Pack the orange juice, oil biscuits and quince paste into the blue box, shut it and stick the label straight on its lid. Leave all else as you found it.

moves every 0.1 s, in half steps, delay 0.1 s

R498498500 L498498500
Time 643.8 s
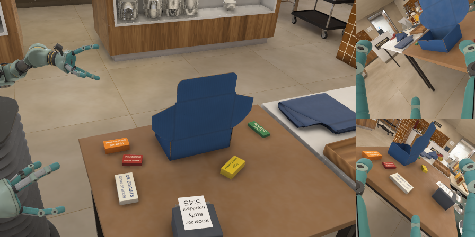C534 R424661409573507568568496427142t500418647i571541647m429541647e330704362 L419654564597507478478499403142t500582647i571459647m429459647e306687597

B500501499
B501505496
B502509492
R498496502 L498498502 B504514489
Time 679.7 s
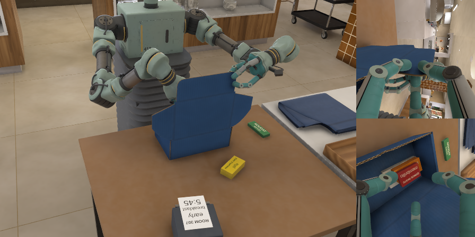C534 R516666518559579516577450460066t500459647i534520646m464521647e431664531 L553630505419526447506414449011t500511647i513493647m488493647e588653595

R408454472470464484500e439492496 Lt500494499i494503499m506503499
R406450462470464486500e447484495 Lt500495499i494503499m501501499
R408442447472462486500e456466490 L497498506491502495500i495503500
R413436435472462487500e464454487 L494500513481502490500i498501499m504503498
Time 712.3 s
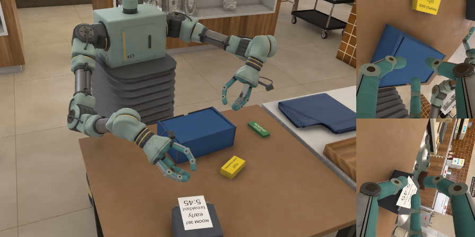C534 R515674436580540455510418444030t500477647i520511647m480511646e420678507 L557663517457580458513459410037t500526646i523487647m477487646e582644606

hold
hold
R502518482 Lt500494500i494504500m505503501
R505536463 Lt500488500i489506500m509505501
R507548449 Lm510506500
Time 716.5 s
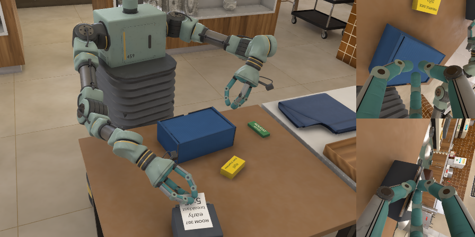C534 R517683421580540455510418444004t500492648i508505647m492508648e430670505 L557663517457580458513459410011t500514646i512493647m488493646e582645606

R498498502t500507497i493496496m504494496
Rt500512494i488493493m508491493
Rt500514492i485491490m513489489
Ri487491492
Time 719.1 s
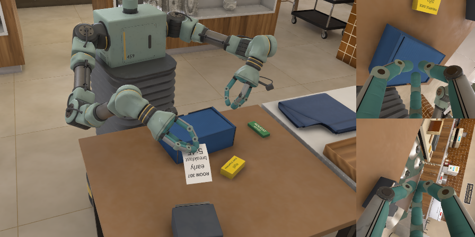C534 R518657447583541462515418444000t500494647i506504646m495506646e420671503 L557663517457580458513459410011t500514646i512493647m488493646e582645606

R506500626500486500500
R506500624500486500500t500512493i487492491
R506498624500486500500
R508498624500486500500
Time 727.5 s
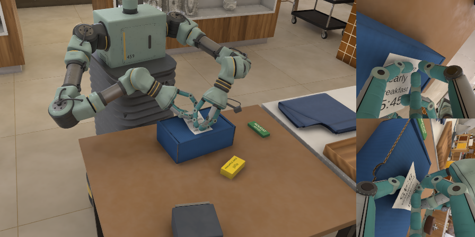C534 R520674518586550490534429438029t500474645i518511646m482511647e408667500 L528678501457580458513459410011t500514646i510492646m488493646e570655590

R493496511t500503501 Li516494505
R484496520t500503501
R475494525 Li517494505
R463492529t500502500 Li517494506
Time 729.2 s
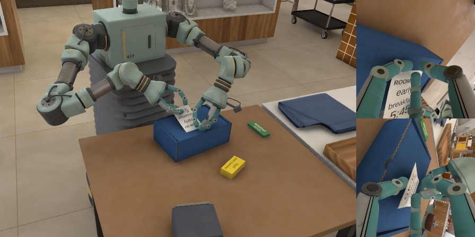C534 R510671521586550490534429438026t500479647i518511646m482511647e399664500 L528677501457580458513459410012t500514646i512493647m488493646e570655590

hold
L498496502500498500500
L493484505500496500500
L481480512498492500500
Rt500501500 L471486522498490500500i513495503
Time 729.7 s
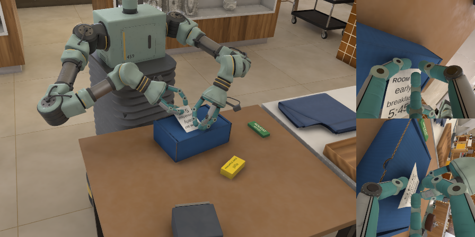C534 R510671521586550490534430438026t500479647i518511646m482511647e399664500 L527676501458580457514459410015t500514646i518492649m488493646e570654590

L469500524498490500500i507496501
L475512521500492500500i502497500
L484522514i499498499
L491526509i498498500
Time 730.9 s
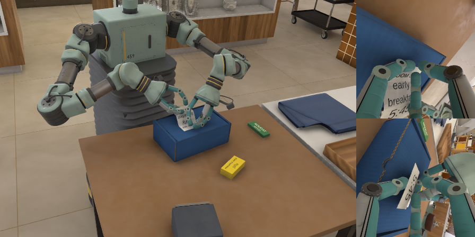C534 R510671521586550490534429438026t500479646i518511646m482511647e399664500 L523678505461580454519458411010t500514646i510497646m488493646e570659592

R496498502 Li505487504
R495500507
R493500509 Li506487504
R493500511 Li507486504
R492502513
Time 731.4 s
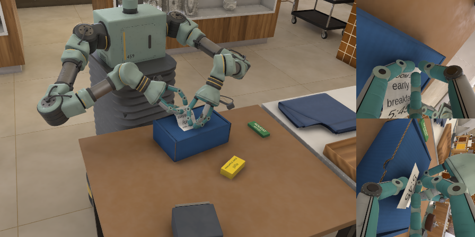C534 R510671522586550490534429438026t500479647i518511646m482511647e399665500 L523678505461580454519458411010t500514646i510495646m488493646e570659592

R492502513 Li507485505
R492502513 Li508485505
R492502513
R493500511 Li509486505
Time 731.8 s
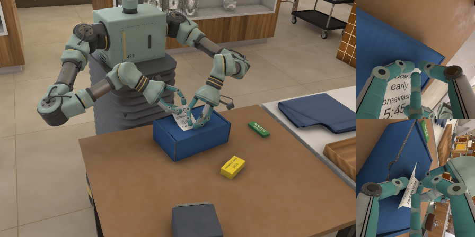C534 R508672523586550490534429438026t500479647i518511646m482511647e398665501 L523678505461580454519458411010t500514646i510494646m488493646e570659592

Li510485505
R499498504
Li511485505
hold
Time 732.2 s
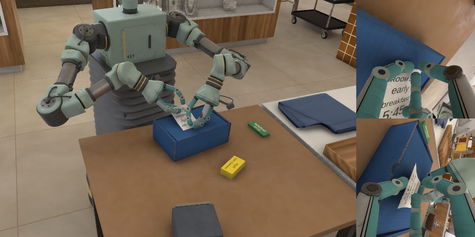C534 R508672525586550490534429438026t500479647i518511646m482511647e398666501 L523678505461580454519458411010t500514646i510494646m488493646e570659592

Li512485505
hold
Rt500501500 Li513485505
hold
R501496504t500501501 Li513485506
Li513485506
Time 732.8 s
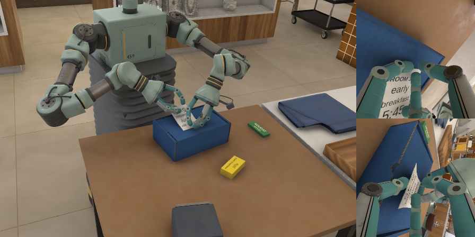C534 R508672525586550490534429438026t500479647i518511646m482511647e398666501 L523678504461579454519458411011t500514646i510493646m488493646e570659592

Li514485506
hold
hold
Rt500499499 L500494502i515485506
L502482502
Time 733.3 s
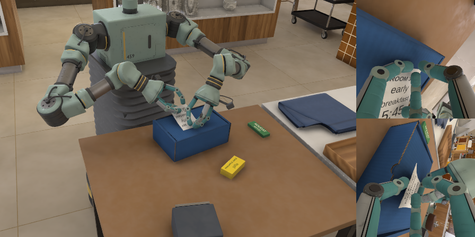C534 R508672525586550490534429438025t500480647i518511646m482511647e398666501 L523678504461579454519458411011t500514646i511493646m488493646e570658591

L512470502i515485506
L525468503
R508496499 L535470506500502500500i507494502
R514496496 L537474505i501498500
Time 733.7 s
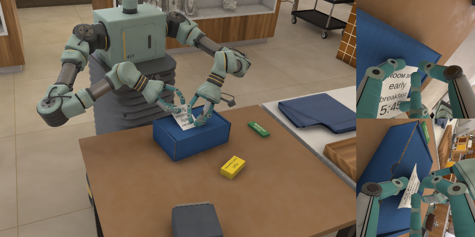C534 R508672525586550490534429438026t500479647i518511646m482511647e399665501 L525674504460580455519459411023t500514646i523480651m488493646e572655591

R520496495 L527480505500502500500i492510497
R521496493 Li489513495
R521494493 L504494503i491512496
R521494493
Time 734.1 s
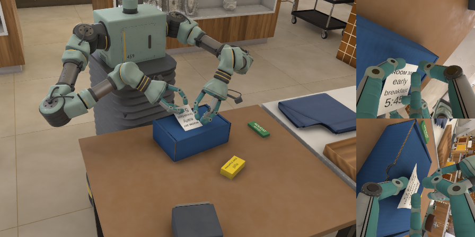C534 R511672524586550490534429438026t500479647i518511646m482511647e401665500 L529671505460580455518459411018t500514646i518486649m488493646e573653592

R521494493 Li497503499
R521496493
R516496496
hold
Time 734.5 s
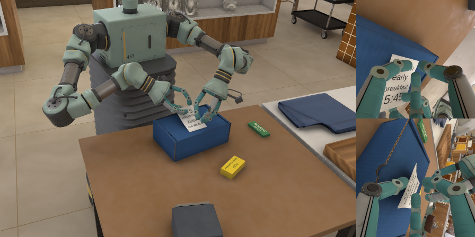C534 R514671522586550490534430438026t500479647i518511646m482511647e404665500 L529671505460580455518459411012t500514646i512493647m488493646e573653592

hold
Rt500501500
hold
hold
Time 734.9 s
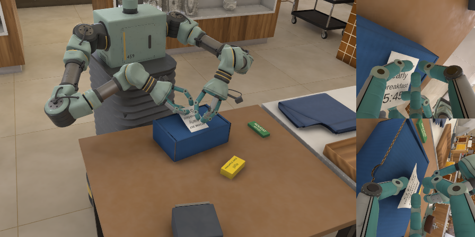C534 R515671522586550490534429438026t500479647i518511646m482511647e405665500 L529671505460580455518459411012t500514646i512493647m488493646e573653592

R498502502 L498498500504494503500
R498506502 L496500501511490505500
R498510502 L496502499517484508500
R500510502t500499500 L496504499519482508500
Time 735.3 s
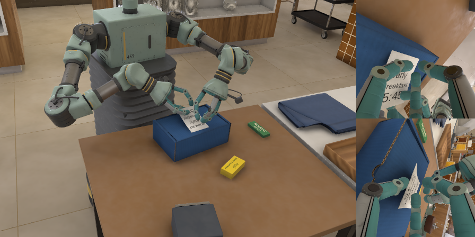C534 R515672522586550490534429438025t500480646i518511646m482511647e405665500 L529671505460580456521461410012t500514646i512493647m488493646e573653592

L496504499519482510500
R500502502 L496504499517482510500
L496502499517482510500
L496502499519480508500
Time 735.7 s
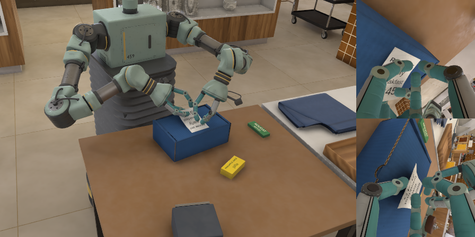C534 R515673522586550490534430438026t500479647i518511646m482511647e405667501 L529673504460583461532472409012t500514646i512493647m488493646e571651589

L496502499519480508500
L496504499519482508500
L496504499517482510500
L496504499517482510500
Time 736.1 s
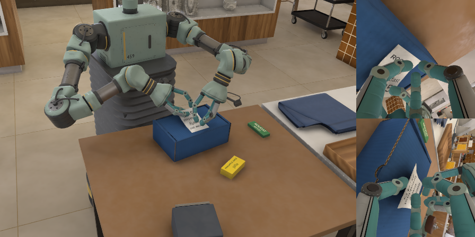C534 R515674522586550490534429438026t500479647i518511646m482511647e404667501 L528674504460585466544486411012t500514646i512493647m488493646e569650586

L496504501519482510500
L496504501519482508500
L496508501517482508500
L496512501515484508500
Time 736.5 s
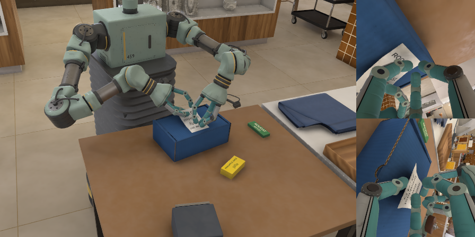C534 R515674522586550490534429438026t500479647i518511646m482511647e404667501 L528675504458586471553496415012t500514646i512493647m488493646e568649585

L498522500511488505500
L498528502
L498522502
Rt500501500
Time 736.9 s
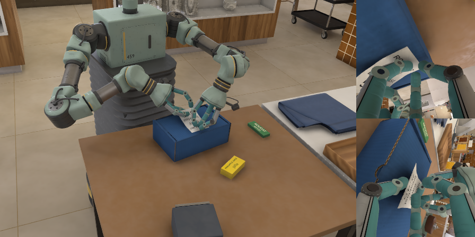C534 R515674521586550490534429438026t500479647i518511646m482511647e404667501 L527678503458587474559504419011t500514646i510493646m488493646e566650584

L498508502500500500500i505499502
L498506502
L497492506i506499503
L494480513t500501501i507499503
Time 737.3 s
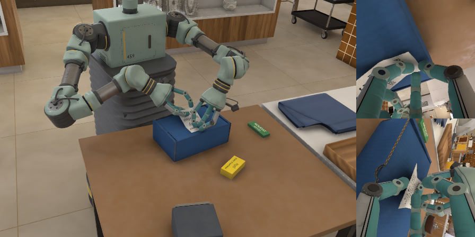C534 R515673522586550490534429438025t500480646i518511646m482511647e404667501 L527679503458587473559504420009t500514646i508494645m488493646e566651584

Rt500499500 L487482524i508499503e502504504
L482492531i506498502
L483512526i500499500
L490520517i497500499
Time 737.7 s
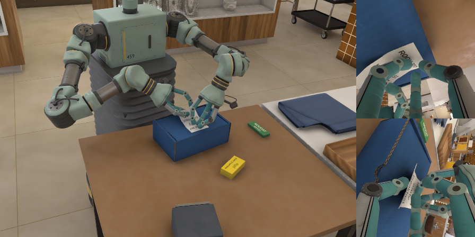C534 R515673521586550490534429438026t500479647i518511646m482511647e404667501 L525677506458587474559504420014t500515647i515493648m488493646e567652585

L497520508
hold
Rt500500501 Lt500499500
Li503498502
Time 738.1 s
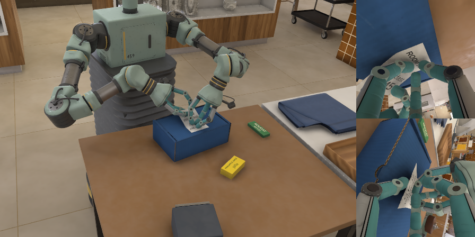C534 R515673522586550490534429438026t500479646i518511646m482511647e404667501 L524679508458587473559504419010t500514647i510494645m488493646e568654586

hold
Li504498503
Rt500499500 Li505498503
L496510502
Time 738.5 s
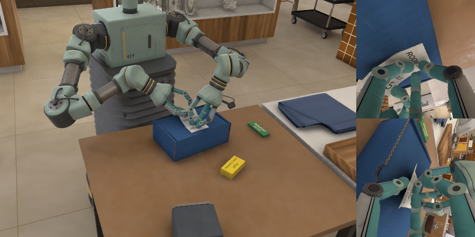C534 R515673522586550490534429438026t500479647i518511646m482511647e404667501 L525679508458587473559503419010t500514647i509494645m488493646e568654586

R499498504 Lt500500499i506498503
R497498506 Li507498503
R495498511 Li508498504
R494498513t500500499 Li509497504
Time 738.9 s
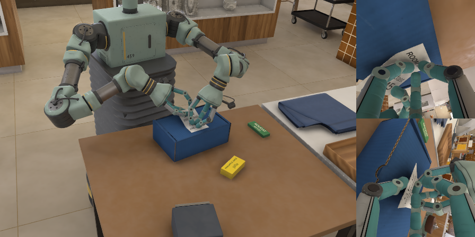C534 R515674522586550490534429438026t500479647i518511646m482511647e404667501 L525679508458587473559504420009t500513646i508494645m488493646e568654586

R492496515 Lt500501501i510497505
R500496500 L498498502500500500500i511497504
Li512498505
Rt500499500 Li513499505
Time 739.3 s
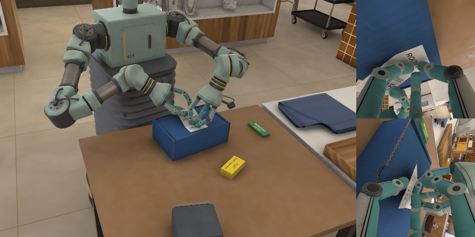C534 R515674523586550490534429438026t500479646i518511646m482511647e404667501 L524679508458587473559504419010t500513646i508492645m488493646e568654586

Li513499505
R500498502
Li513499504
R502496502500500502500t500493500i506503500m494503500 L504496501i513499504
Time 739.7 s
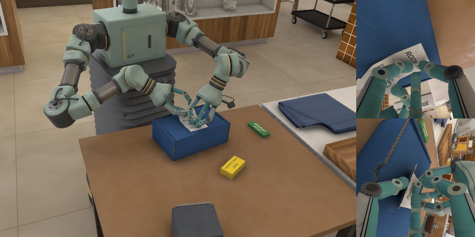C534 R515673522586550490534429438026t500478646i518511646m482511647e404667501 L524678508458587473559504419011t500514647i510492646m488493646e568654586

R506492499503502508500t500486500i510506500m489506500 L508476503i514499504
R507488495504504516500t500485500 L519456510
R509488495505506522500t500488500 L545446520
R508490497506506528500t500493500 L571444533i497500499
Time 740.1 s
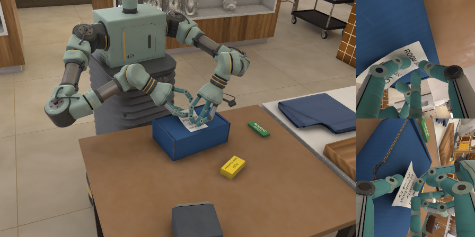C534 R516673521583555490537432436049t500465646i527515646m473516647e408662499 L526674509458587473559504420018t500514647i522492650m488493646e569650587

R506494501508508529500t500497500 L592450540i491501497
R506496501508508531500t500501500i501500500 L601454545i490501497
R506500501508510533500 L600458543
R506502501509510535500t500503500 L594462540
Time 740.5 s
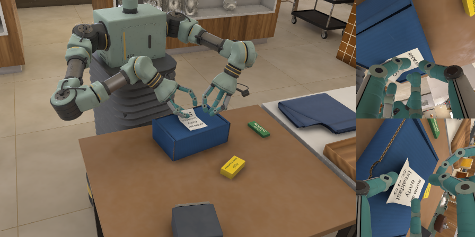C534 R517673521573568489545442432054t500461646i528516646m471517647e416651496 L541667515458587473559504420014t500514647i515492647m488493646e577643595

R506504501511510537500t500504500 L577468534
R504506501511510537500t500504500 L560474526
R504506501511510537500t500504500 L533484518
R502506502509510539500
